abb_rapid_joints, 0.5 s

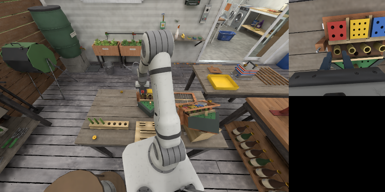R joints 3 34 110 0 36 16, 561 -30 144, 0 0 -100, -32 -95 0, 29. Torso joints 562. Base. Head -17 50. Camera -2 127 789, 62 -19 -76, -29 -96 0
MoveAbsJ [3.4,33.6,110.2,-0.2,36.2,15.5], vmax, fine, tool0;
g_MoveTo 28.9;
Set_torso [562.1];
Set_base [0.0,0.0,0.0];
Set_head [-17.1,49.7];

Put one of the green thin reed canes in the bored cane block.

MoveAbsJ [-6.2,28.3,114.8,-0.2,37.1,25.1], vmax, fine, tool0;
